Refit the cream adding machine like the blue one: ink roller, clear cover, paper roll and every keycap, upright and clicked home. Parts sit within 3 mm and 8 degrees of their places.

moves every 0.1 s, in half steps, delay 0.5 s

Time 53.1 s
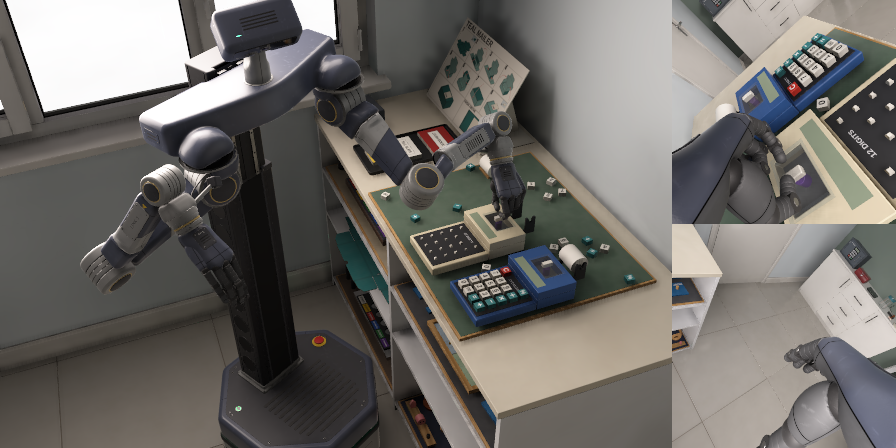C538 R422773551500600500574500432096t515488623i521606624m504606625r487607622l472604602e354781578 L586830666498600497478502597006t518468607i519438608m506456567r490459559l479460554e532786643

Lt500503505i499496506m500500505r500500502
Lt500514514i499483515m499496522r500501501
Lt501531518i501468517m498474543
Lt499535512i503463509m499451544
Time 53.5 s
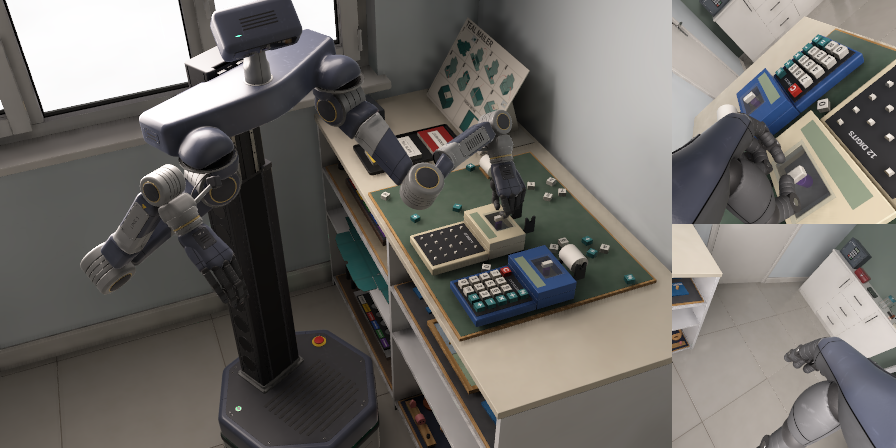C538 R422773551500600500574500432096t515488623i521606624m504606625r487607622l472604602e354781578 L586829666498600497477502597006t518468606i518438608m506456573r490459564l479461558e532786643

Lt499529503i505477502m499443528
Lt497515498i506488498m502463508
Lt498508498m502481500
hold
hold
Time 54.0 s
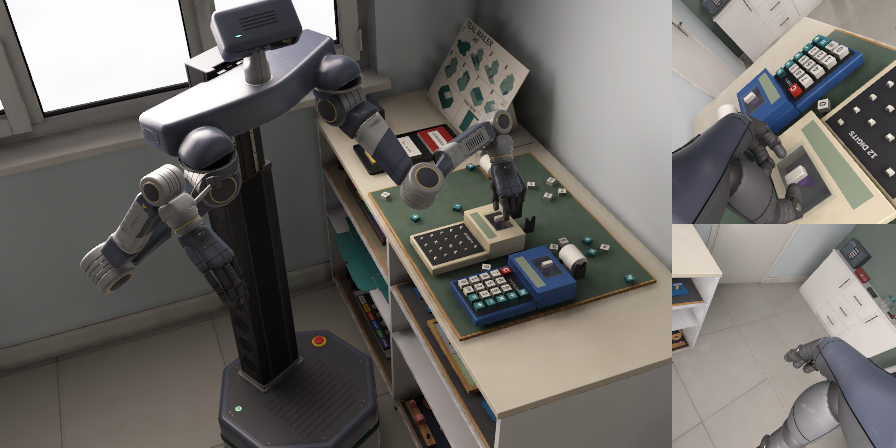C538 R422773551500600500574500432096t515488623i521606624m504606625r487607622l472604602e354781578 L586829666498600497477502597031t518482620i517420623m505452597r490460566l478461560e532786643

hold
hold
hold
L498498502t500488502i500506501m500507501
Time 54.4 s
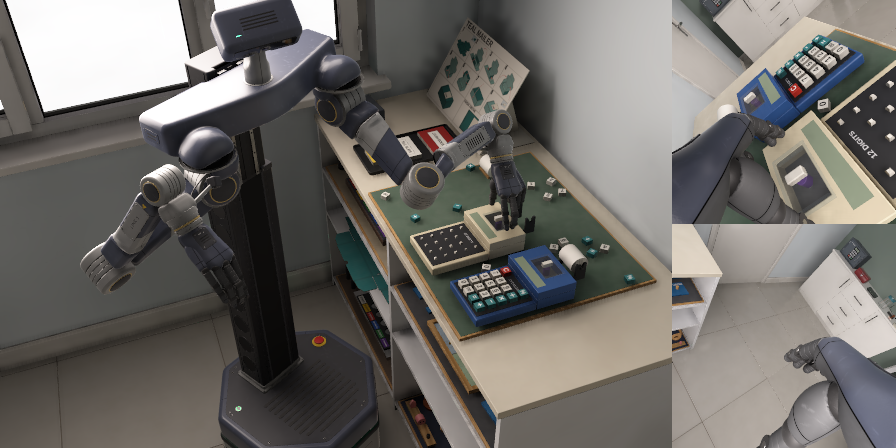C538 R422773551500600500574500432096t515488623i521606624m504606625r487607622l472604602e354781578 L586829666498600497477502597096t516511623i523395624m506398625r490460566l478461560e532786643

L498494504500498500500t500482501i500512501m500513500
L501488516500490500500t500484501i500513500m500513500
L501482532500482500500t500488500i500512500m500512500
L505486560500466500500i500511500m500511500e518488509
L506490584500450498500t500492500i500503500m500503500e523486515
L508496602500438498500t500498500i500503500m500502500e525490523
L509498612502432500500t500495500i500502500m500502500e527492527
